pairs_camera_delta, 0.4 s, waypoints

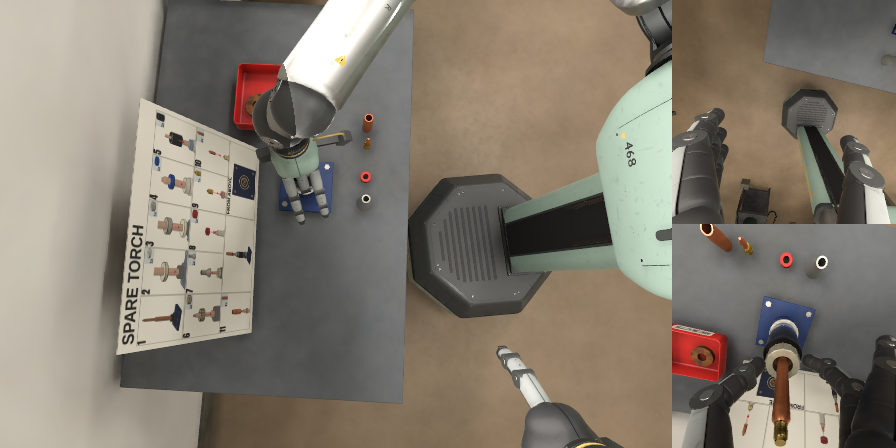R -69 -108 735, 1 13 99, 27 96 -13, 42, tips 0 -31 145, 23 99 132, 0 29 146, -23 99 132. L 235 250 504, 1 14 99, -9 -99 14, 126, tips 0 76 145, 23 -74 147, 0 -74 147, -23 -74 147. Base. Camera 880, 0 -14 -99

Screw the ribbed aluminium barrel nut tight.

R: position x=+1 y=+0 z=+0 rotation rx=-0.5 ry=-6.4 rz=-50.2 grip=+1 thumb thumb_x=+0 thumb_y=+0 thumb_z=+0 index index_x=+0 index_y=+3 index_z=-2 middle middle_x=+0 middle_y=+1 middle_z=+1 ring ring_x=+0 ring_y=+3 ring_z=-3 | L: position x=+0 y=+0 z=+0 rotation rx=+0.0 ry=-0.1 rz=+0.0 | base forward=+0 left=+0 turn_left=+0.0
